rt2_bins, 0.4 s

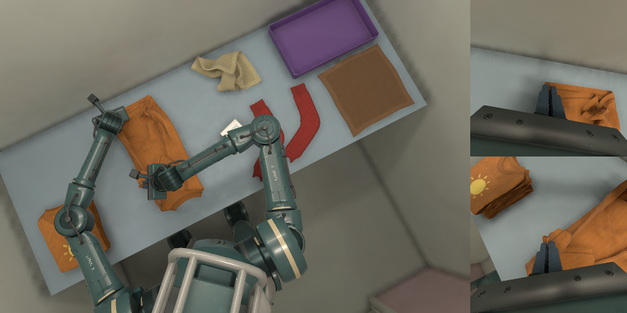R 393 81 903, 21 51 -83, 91 -41 -2, 3. L 682 97 859, 46 12 -88, -1 -99 -14, 4. Base. Camera 207 -154 2061, 12 -6 -99, -45 -89 0

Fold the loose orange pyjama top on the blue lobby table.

0 129 95 119 137 123 139 246 128 115 124 136 123 127 245 128 128 128
